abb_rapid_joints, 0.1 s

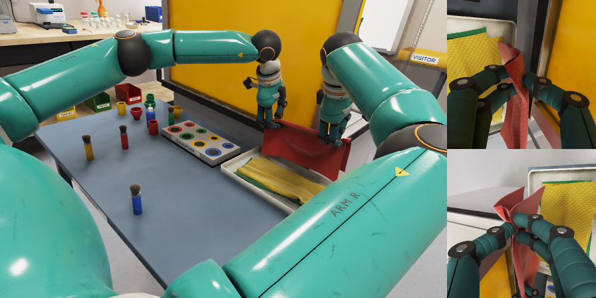R joints 127 46 -74 64 81 -85 -132, 716 -106 162, 40 -1 -92, -92 1 -40, 0, tips 0 -16 144, 12 -2 146, -12 -1 144. L joints 130 40 -83 58 -93 78 47, 728 72 139, 40 -1 -92, 92 0 40, 1, tips 0 10 144, 12 -13 145, -12 -2 146. Torso joints 344. Base. Camera 79 -309 470, 65 57 -50, 68 -73 7
T_ROB_R: MoveAbsJ [127.2,45.5,-73.8,64.2,80.7,-84.8,-132.1], vmax, fine, tool0;
T_ROB_R: g_MoveTo 0.0;
T_ROB_R: Set_thumb [0.0,-15.6,144.4];
T_ROB_R: Set_index [11.5,-1.6,146.1];
T_ROB_R: Set_middle [-11.5,-1.2,144.3];
T_ROB_L: MoveAbsJ [130.3,40.1,-83.4,57.6,-92.7,77.6,47.0], vmax, fine, tool0;
T_ROB_L: g_MoveTo 1.1;
T_ROB_L: Set_thumb [0.0,10.5,144.5];
T_ROB_L: Set_index [11.5,-13.2,144.9];
T_ROB_L: Set_middle [-11.5,-2.3,145.8];
Set_torso [343.8];
Set_base [0.0,0.0,0.0];

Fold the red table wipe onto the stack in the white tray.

T_ROB_R: MoveAbsJ [126.4,45.0,-73.9,63.1,80.3,-83.8,-132.6], vmax, fine, tool0;
T_ROB_R: Set_thumb [0.0,-12.5,143.0];
T_ROB_R: Set_index [11.5,-5.7,144.2];
T_ROB_R: Set_middle [-11.5,-1.8,143.6];
T_ROB_L: MoveAbsJ [129.9,39.6,-83.5,56.7,-93.0,77.0,46.7], vmax, fine, tool0;
T_ROB_L: g_MoveTo 0.0;
T_ROB_L: Set_thumb [0.0,5.6,142.4];
T_ROB_L: Set_index [11.5,-13.0,144.8];
T_ROB_L: Set_middle [-11.5,2.6,143.7];
Set_base [0.0,0.1,0.0];
